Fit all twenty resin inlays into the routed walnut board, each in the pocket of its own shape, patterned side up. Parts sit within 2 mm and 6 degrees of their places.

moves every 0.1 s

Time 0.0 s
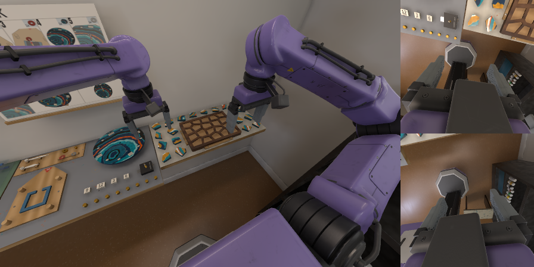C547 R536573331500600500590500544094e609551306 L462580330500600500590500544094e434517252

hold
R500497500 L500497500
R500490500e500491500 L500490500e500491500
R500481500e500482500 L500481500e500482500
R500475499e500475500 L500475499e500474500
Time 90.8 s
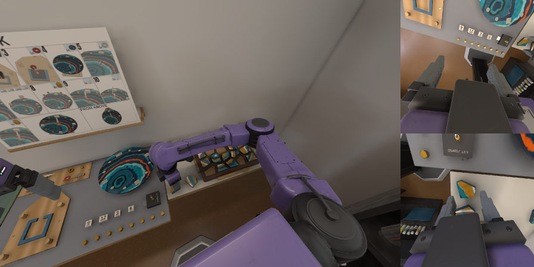C547 R472645315500600500442500581053e553586335 L405583275500600500590500544094e379547197

R500518500
R500526500
R500527500e501517497
R500522500e501516497
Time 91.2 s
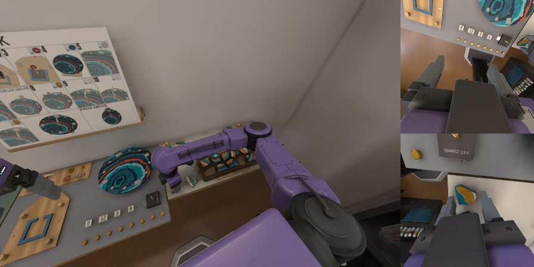C547 R472654315500600500441501581053e553590334 L405583274500600500590500544094e379547197

R501516500
R500508500
R501505500501500500482
hold
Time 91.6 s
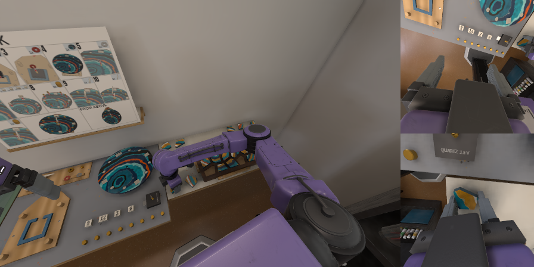C547 R472656315500600500441500581044e553593334 L405583275500600500590500544094e379547197

hold
hold
R500500500
R500494500
R500486500500500500500
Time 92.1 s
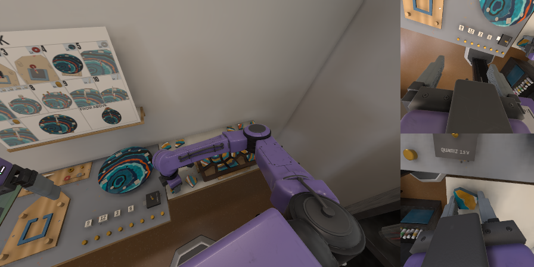C547 R472656315500600500441500581044e553593334 L405583274500600500590500544094e379547197

R501475500
R503470501500503500500e503484503
R511473504500511500500
R521481508500522500500
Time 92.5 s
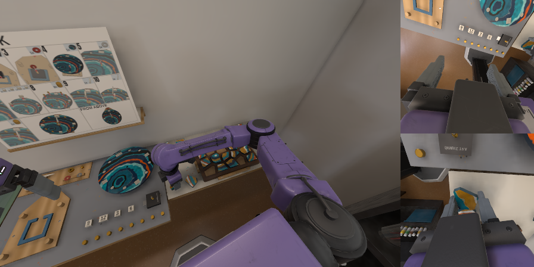C547 R474647315500600501447499585044e555588335 L405583275500600500590500544094e379547197

R535490514499536500500e538485500
R547495518499547500500e549487496
R555499521499555500500e557489491
R558500522500559500500e561489486
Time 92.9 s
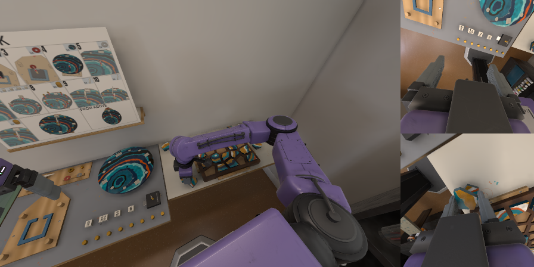C547 R487645321499600500491500600044e570583334 L405583274500600500590500544094e379547197

R559500522500560499500e560488482
R559500522499561499500e560491476
R559500522499561499500
R560500523499561499500
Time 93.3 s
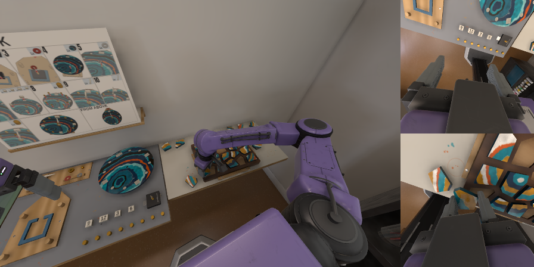C547 R509645329499600500566500575044e591580327 L405584275500600500590500544094e379547197

R560501522500560499500
R559500523500560500500e548496461
R559500522500560500500
R559500523500561500500
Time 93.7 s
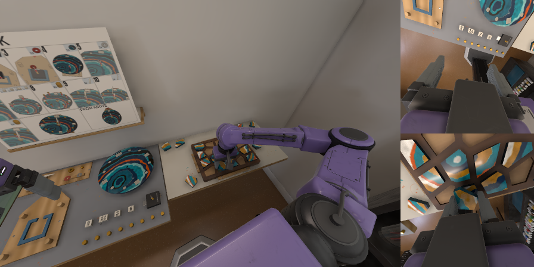C547 R530645337499600500599501513044e608577314 L405583275500600500590500544094e379547197

R559500523500561499500
R558502522500559499500
R553504520500554499500
R546506518500547500500
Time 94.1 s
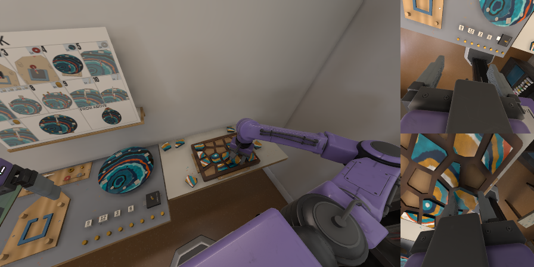C547 R549646345500600500584500446044e618577301 L405583275500600500590500544094e379547197

R533507513500534500500
R520506508500521500500
R509504503
hold
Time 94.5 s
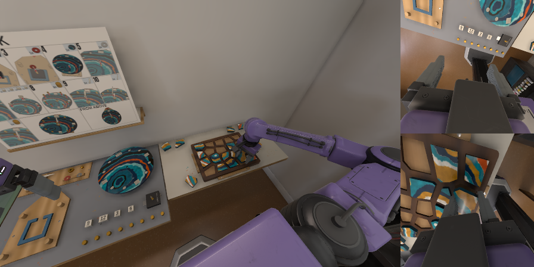C547 R556648348500600500568500427044e620577296 L405583274500600500590500544094e379547197

hold
R500500500500500500500
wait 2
R500503500
R499506500
R499509500
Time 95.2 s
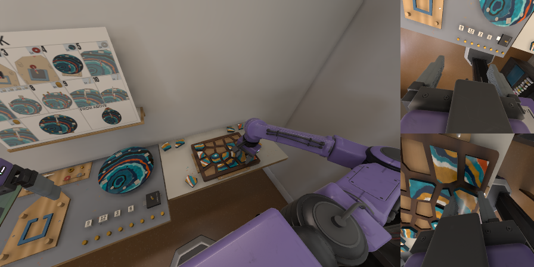C547 R556649348500600500568500427044e620577296 L405583275500600500590500544094e379547197

R500509500
R500508500
R500506500
R500505500
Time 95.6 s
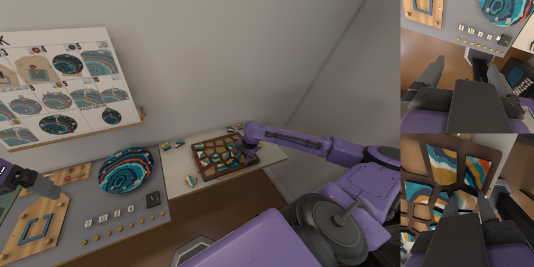C547 R556651348500600500568500427044e620577296 L405583274500600500590500544094e379547197

R500504500
R500503500
hold
hold
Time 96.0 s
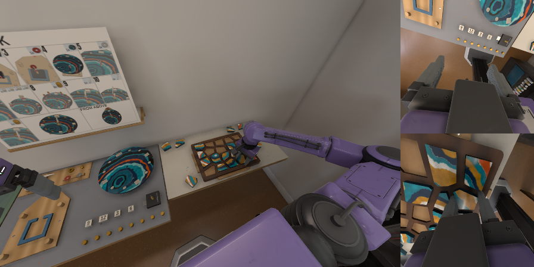C547 R556652348500600500568500427044e620577297 L405583275500600500590500544094e379547197

R500501500499500500510
R500501500500500500504
R500501500
R500501500500500500500
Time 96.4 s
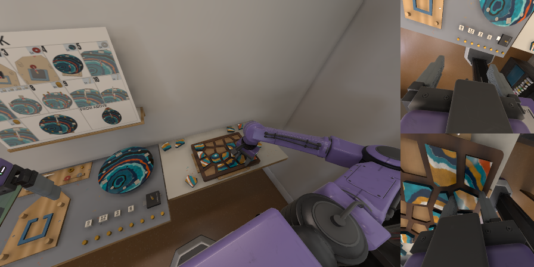C547 R556652348500600500568500427048e620577297 L405583275500600500590500544094e379547197

R500500500
R500496500
R500490500
R501483500
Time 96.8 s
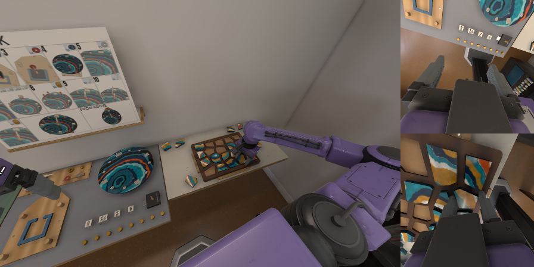C547 R556651348500600500568500427048e620577297 L405583274500600500590500544094e379547197

R503480502
R510484508
R519490518500499500506
R532496530
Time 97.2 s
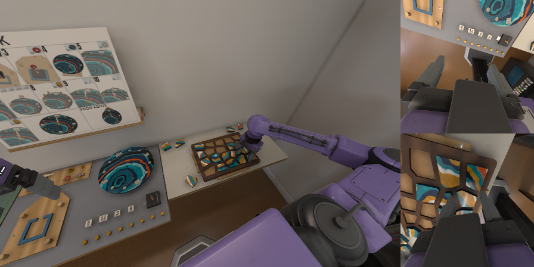C547 R560646352500600500569500427054e621577295 L405583275500600500590500544094e379547197

R542499540
R549500546
R551500548500499500500
R548499545
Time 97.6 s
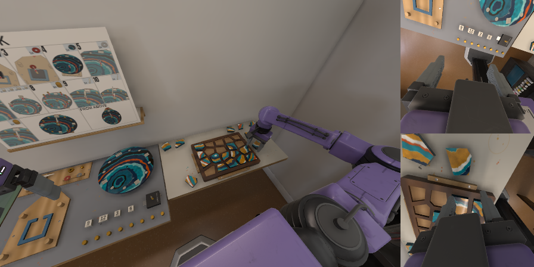C547 R576645367499600499569500428054e620577296 L405583274500600500590500544094e378547197

R542500539
R530500528
R518500517
R508499508
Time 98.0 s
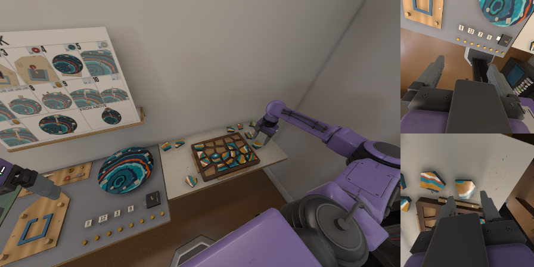C547 R586646376499600499569500428054e618577300 L405583274500600500590500544094e378547197

hold
hold
hold
R500509500
R500517500
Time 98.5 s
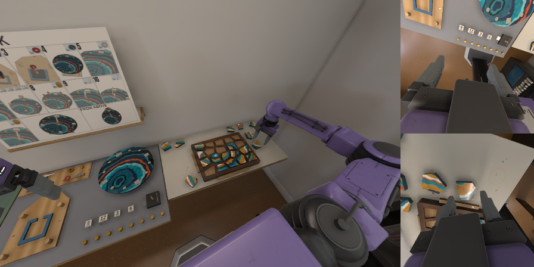C547 R587646377500600500569500428054e618577300 L405583275500600500590500544094e379547197

R500525500
R500526500
R500522500
R500516500
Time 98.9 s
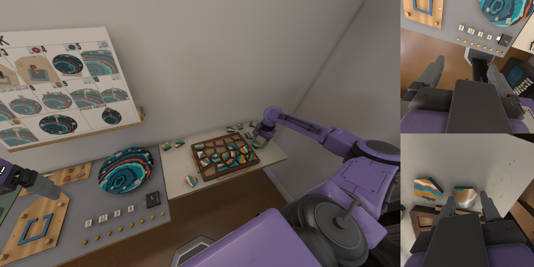C547 R587654377500600500569500428054e617577302 L405583274500600500590500544094e379547197

R500509500
R500505500501500500481
hold
hold
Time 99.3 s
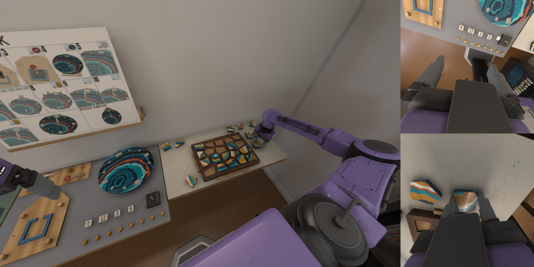C547 R587657377500600500570500428044e617577302 L405583275500600500590500544094e379547197

hold
R500499500
R500493500
R500486500
R500476500500499500500
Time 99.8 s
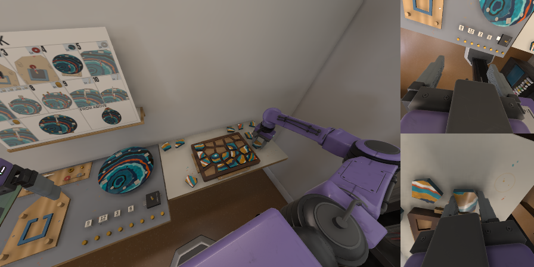C547 R587655377500600501569501428044e617577301 L405583274500600500590500544094e379547197

R499470499500497500500
R496472500500489500500
R493480500499479499500
R489490501499465499500
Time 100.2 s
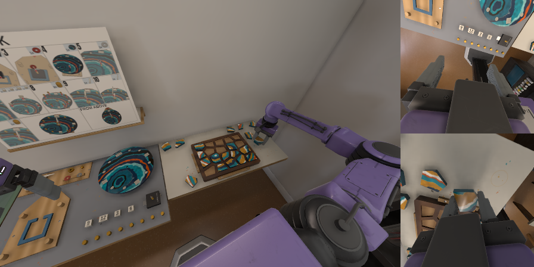C547 R586646377500600501577501436044e618577300 L405583275500600500590500544094e379547197

R485496501500454500500
R482499500500447500500
R480499500500444500500
R480499500500443500500
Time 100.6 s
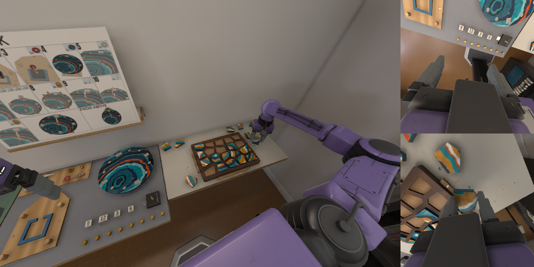C547 R580645377500600500599500489044e616576302 L405583274500600500590500544094e379547197

R480500501500442500500
R481500501500442500500
R481500501500442500500
R481500500500442500500e494502508
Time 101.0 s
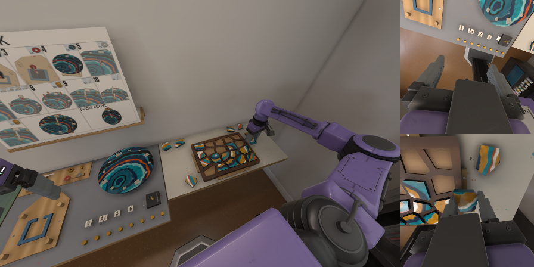C547 R573645377500600500583500555044e615576305 L405583274500600500590500544094e379547197

R480500500500442500500e494503508 Le500502500
R480500500500442500500
R480500501500442500500
R481500501500442500500
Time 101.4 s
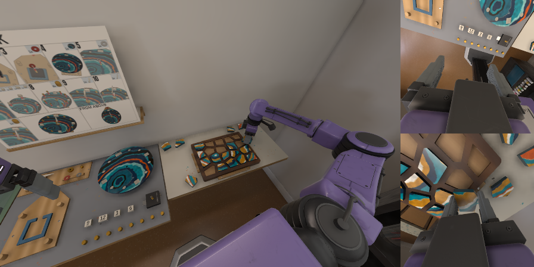C547 R566644377500600500528500596044e612576308 L405582274500600500590500544094e379547197

R481501501500442500500
R483503500501447500500
R485506500501454500500
R489507500500467500500
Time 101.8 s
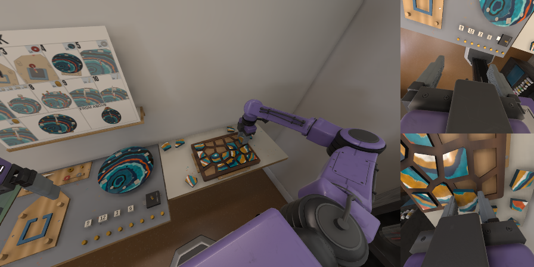C547 R561645377500600500471500596044e610576311 L405582274500600500590500544094e379547197

R493506500500480500500
R497504500500491500500
hold
R500500500500499500500
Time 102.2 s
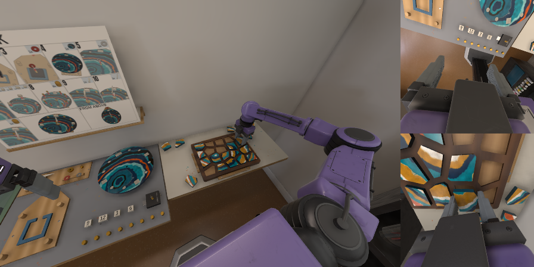C547 R559647377500600500449500586044e609576312 L405582274500600500590500544094e379547197

hold
hold
R500503500
R500507500
R500509499
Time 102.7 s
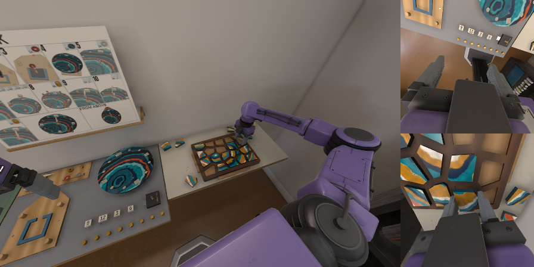C547 R559648378500600500448500586044e609576312 L405582274500600500590500544094e379547197

R500509499
R500507499
R500507500
R500506500
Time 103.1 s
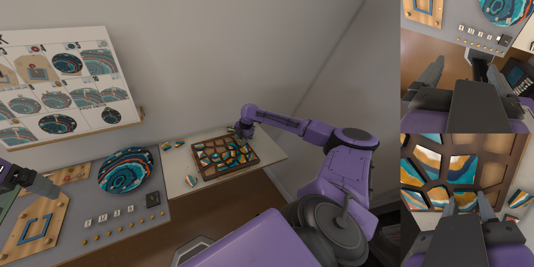C547 R559651377500600500448500586044e609576313 L405582274500600500590500544094e379547197

R500505500
hold
hold
R500501500500500500510
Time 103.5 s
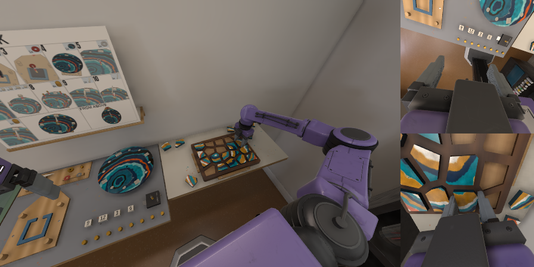C547 R559652377500600500448500586044e608577313 L405582275500600500590500544094e379547197

R500501500500500500504
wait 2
R500500500
R500496500
R500490500
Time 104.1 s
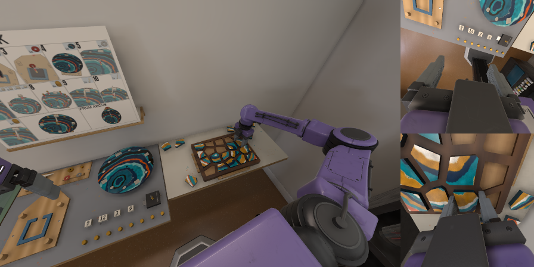C547 R559652377500600500448500586048e608577313 L405582274500600500590500544094e379547197

R501482501
R502478502500502500500
R505481507501511500500
R510489514502521500500
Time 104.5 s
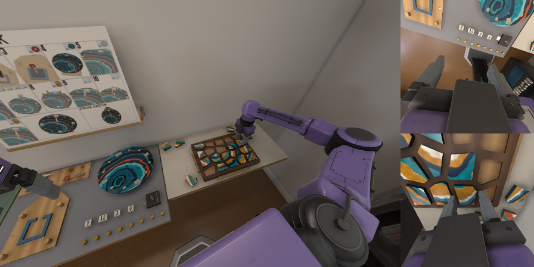C547 R559645378500600501451500587048e609575312 L405582275500600500590500544094e379547197

R517495524504536500500
R522499531505547501500
R526500536506555502500
R528500538506558503500
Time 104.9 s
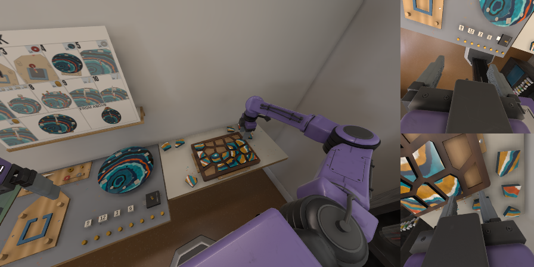C547 R566644388501600505499495600048e608575314 L405582274500600500590500544094e379547197

R528499539507560503500e491500510
R528499539507560504500e489501512
R528500539507560505500e487502512
R529500539507559507500e485501513
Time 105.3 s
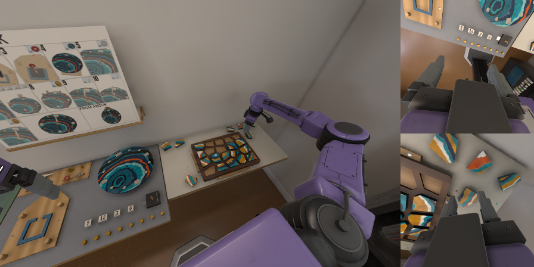C547 R576644401502599512565490575048e604575317 L405582275500600500590500544094e379547197

R528500540508559508500e484501514
R528500539508558508500e481502515
R526499536508554508500
R523499531507547508500
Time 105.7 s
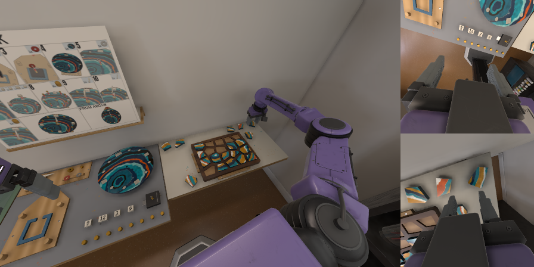C547 R585644414503598518599494515048e597575323 L405582274500600500590500544094e379547197

R516499522505534506500
R509500514504520504500
R504500506502509501500
hold
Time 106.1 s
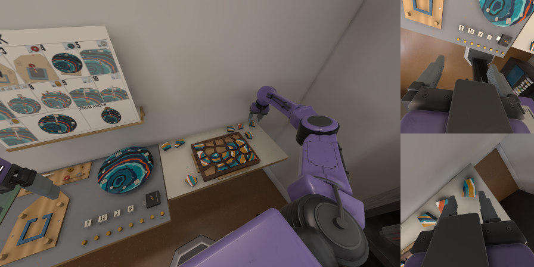C547 R589644420504598522599500484048e592576326 L405582274500600500590500544094e379547197

hold
hold
R500508500
R500517500
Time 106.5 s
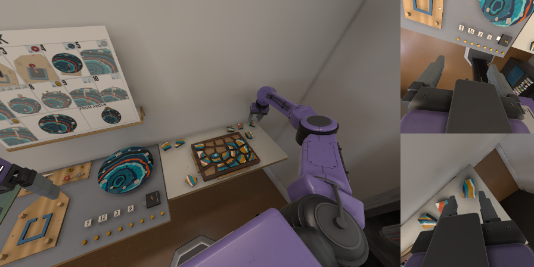C547 R589645421504597522599500483048e592576326 L405582275500600500590500544094e379547197

R501525500
R500527500
R500522500
R500516500
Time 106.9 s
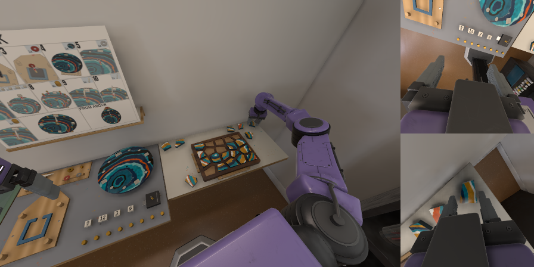C547 R589653420504597522599500483048e590579327 L405582274500600500590500544094e379547197

R500509500
R500504500500500500480
hold
hold
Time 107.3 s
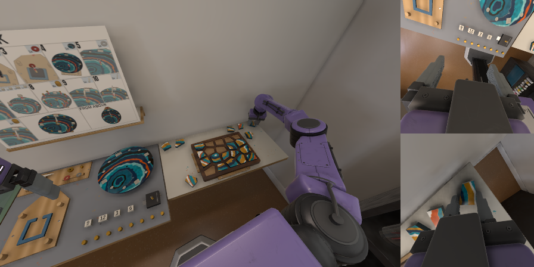C547 R589655421504597522599500483037e589580327 L405582275500600500590500544094e379547197

hold
R500499500
R500493500
R500486499
R499476499500499500500
R497470497500497500500
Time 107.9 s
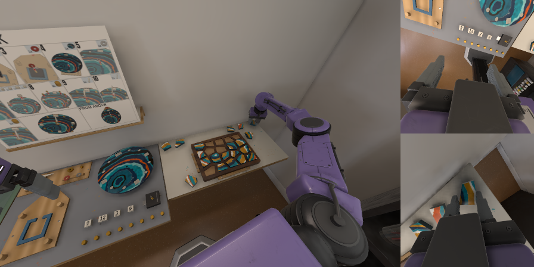C547 R589651420504597522599500483037e591578327 L405582274500600500590500544094e379547197

R488472492499490500500e513491492 Le500500501
R477480485497481499500
R461490476495468498500
R448496469493457497500
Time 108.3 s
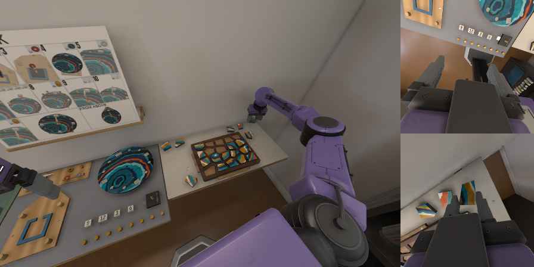C547 R583644416501598520600498503037e596575324 L405582275500600500590500544094e378547197

R439499462493450498500
R435500460493446499500
R434500458494445500500e505501497
R434501458495444501500e500503500
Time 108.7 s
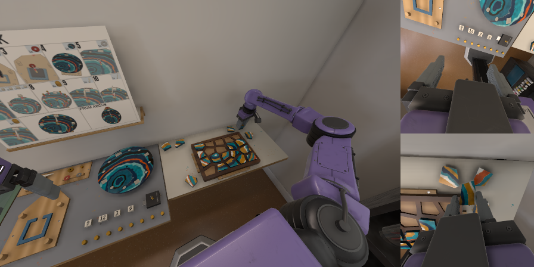C547 R562643403494599511580498560037e599574322 L405582275500600500590500544094e379547197

R434501458497445503500e498504502
R433501459498445504500e495503505
R433501459499445505500e491503507
R434501459500445506500e487503509
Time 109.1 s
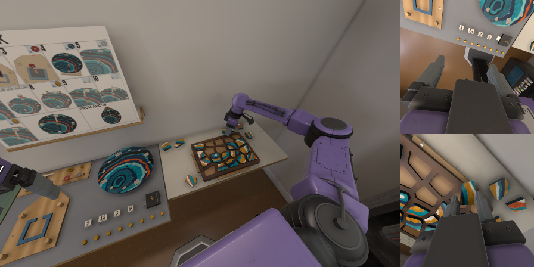C547 R539643389486599502527502596037e597575322 L405582274500600500590500544094e379547197

R440504462500450507500e486504509
R448506467501456507500e487506508
R463507477501469506500
R478506486501481504500
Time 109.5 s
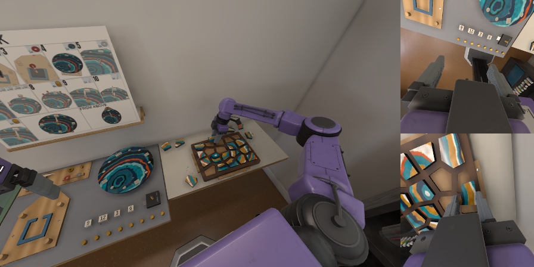C547 R521645377480598494473501596037e593577325 L405582275500600500590500544094e379547197

R490504493
hold
hold
R500500500
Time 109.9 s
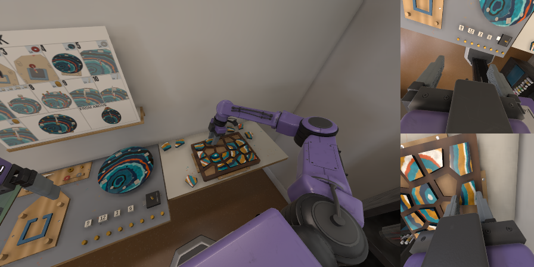C547 R518646376479597493467500594037e592577326 L405582274500600500590500544094e379547197

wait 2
R500503500500499500500
R500506500500498500500
R500509500
R500509500500498500500
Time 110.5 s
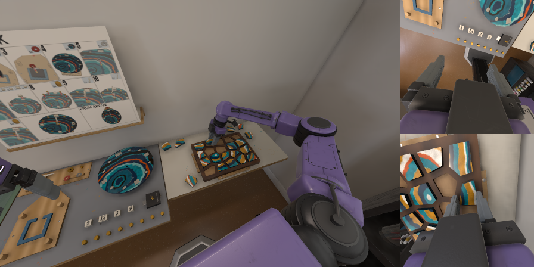C547 R518648376479597492465500594037e592578326 L405582275500600500590500544094e379547197

R500508500
R500507500
R500506500
R500505500
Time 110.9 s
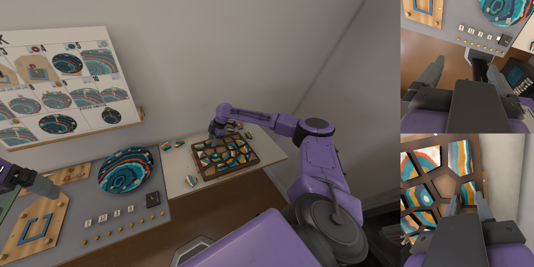C547 R518651376479597492464500593037e591579326 L405582275500600500590500544094e379547197

hold
hold
hold
R501501500500500499510
